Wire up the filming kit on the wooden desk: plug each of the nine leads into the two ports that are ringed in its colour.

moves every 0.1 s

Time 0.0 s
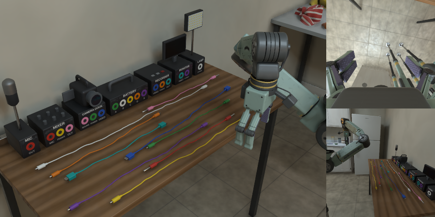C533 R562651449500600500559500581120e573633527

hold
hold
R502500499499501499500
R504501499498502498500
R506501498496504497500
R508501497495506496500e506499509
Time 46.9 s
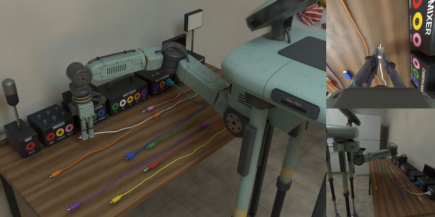C533 R433711531499600500456500590012e514656574

R528489523500519499500e529488519
R528492523499519499500
R528493524499519499500
R528495525500519499500
R528497525500519499500e532491514
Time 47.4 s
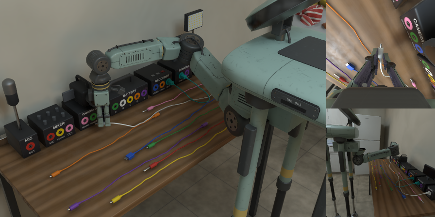C533 R448707544500600500490500600012e530651583

R528499526500519500500
R527499527500520500500
R526501527500520499500
R525502528500519499500
R523504530500519499500e530508512
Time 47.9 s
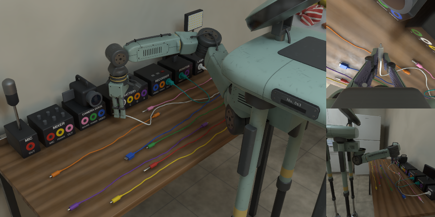C533 R463707558500600500526500597012e548649590

R521505531500519500500e527512511
R517508532500519500500
R513509532500519499500
R506511531500519499500
R499512528501518500500
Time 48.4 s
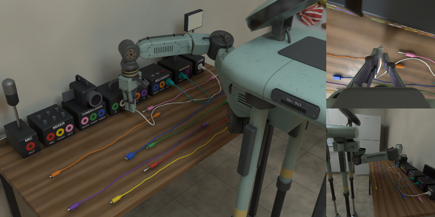C533 R471711574500600499558501581012e559654594

R495510520501516500500
R494506511500513500500
R496503504e498497499
Re500497499
R500500500501500500500
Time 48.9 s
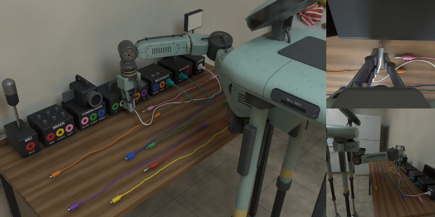C533 R469714580500600500572500570012e559654594

hold
R500500500500500500500
hold
R498499502
R497499503
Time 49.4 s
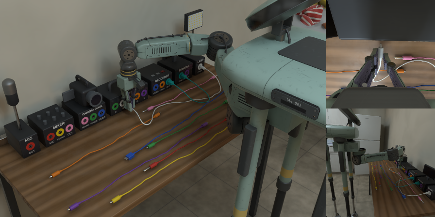C533 R469714581500600500572500569012e558654594

R496500504
R496500504
R496499504
R496500504
R496500505
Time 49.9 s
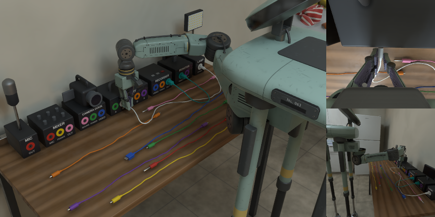C533 R467714583500600500572500569012e557655594

R496500505
R496500504
R495500504
R494500506
R494500507
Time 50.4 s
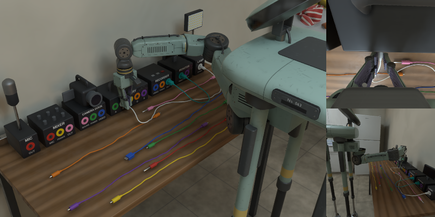C533 R465714584501600499572500570012e555656593

R493500508
R493500508
hold
hold
hold
R498500502
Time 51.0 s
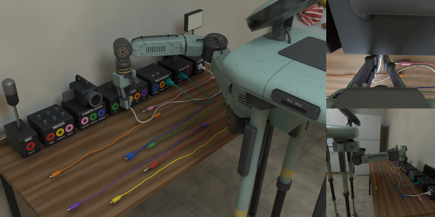C533 R465714585502600499572500570012e554656593

R500500500501500502510
hold
hold
hold
R501498499
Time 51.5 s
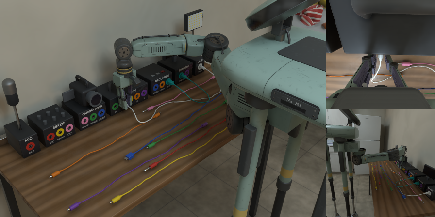C533 R465714585500600499572500570023e555656594

R502488498e502491498
R504479497500499500500e503487497
R506479495500494500500e505490498
R507487495500487500511e506494499
R509491495500483500500e508498501
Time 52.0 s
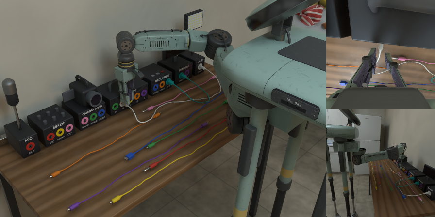C533 R467706583500600500563501578024e557652593

R512493497500482500500e510501502
R514496500500482500500e513503503
R515498502500482500500e514504503
R515501503500482500500e514504503
R514502504500482500500
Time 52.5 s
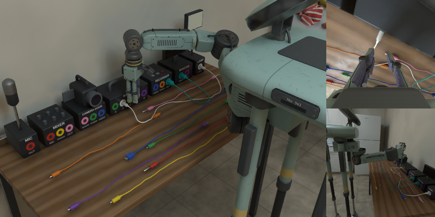C533 R475705583499600500534500594034e564653594

R513504506500482499500
R513505507500482499500
R513506507500482500500
R512506506500482500500
R511507507500482500500e513507502
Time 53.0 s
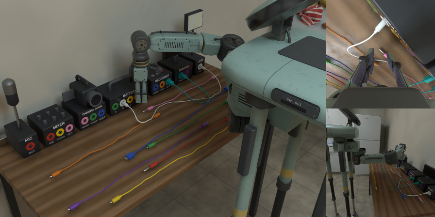C533 R481707587500600500501500600034e570658596

R511508507500482500500e511505501
R511508508500483500500
R510508508500483500500
R510508508500482500500
R510509507500482500500
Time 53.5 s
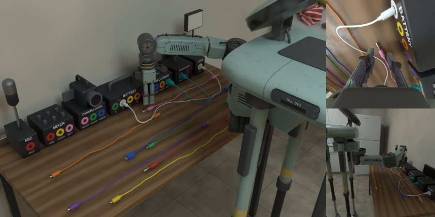C533 R487711590499600499472500596034e576662596

R509509507500482500500
R509510507500482500500e509508501
R507509506501483500500e507504500
R506509505501483500500
R504507503500485500500
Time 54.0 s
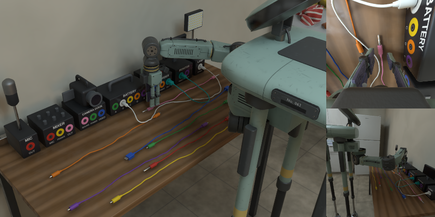C533 R491717594499600500440500580034e581667597

R502505502500487500500
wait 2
R500500500500500500500
hold
R500500500500500500489
R500503500500499499500
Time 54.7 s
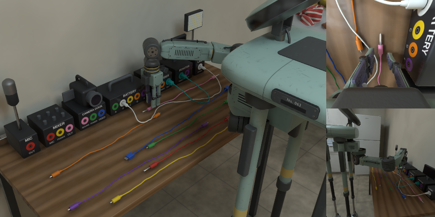C533 R491718594499600500433500574031e581668597

R500506500500498499500
R500510500
R500511501
R498508503
R495503505
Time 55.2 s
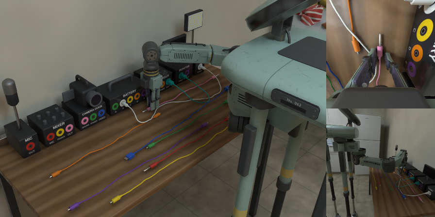C533 R491722595500600500432500573023e581671597

R493500506
R494500507
R496502505
R498504502
Re501499500
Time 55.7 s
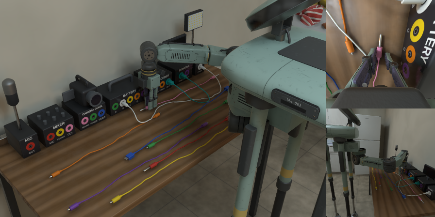C533 R489723597500600500432501573023e578671597

hold
hold
hold
hold
R500500500500500500477
hold
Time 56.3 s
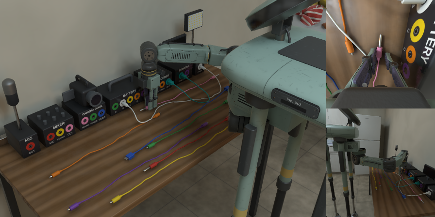C533 R489723597500600500432500573023e579671597

hold
hold
hold
hold
hold
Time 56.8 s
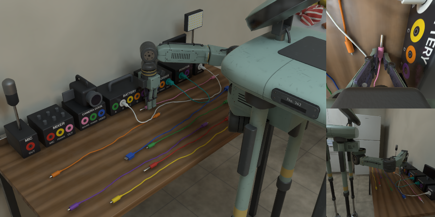C533 R489723597500600500432500573013e579671597

hold
R500494500
R500488499500501500500
R497481494500506500500
R494478488500513500500e493484498
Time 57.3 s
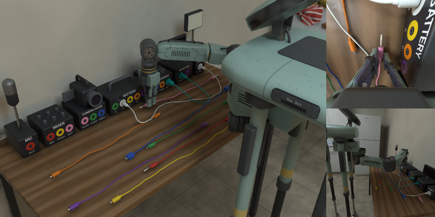C533 R488718596500600500435500576013e578669597

R488479478500517500500e486482498
R482480468500518500500e479484498
R478484463500518500500e474487498
R477489461500518500500e471486496
R476492460499518500500e470487495
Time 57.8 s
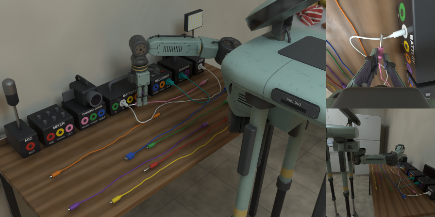C533 R480710582500600500459500591013e567660596

R476494461499518500500e469489494
R475495462499519500500e469490493
R474496461500519501500e467490491
R473497461500518501500e466489489
R472498462500518500500e464490487
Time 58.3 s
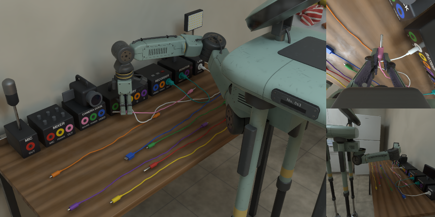C533 R465707560500600500494500600013e549654592

R472499463500519500500e464491485
R472501464500518500500e465494484
R470501465500518501500e464495482
R468502466500518501500e464496480
R467504468499518501500e465498478
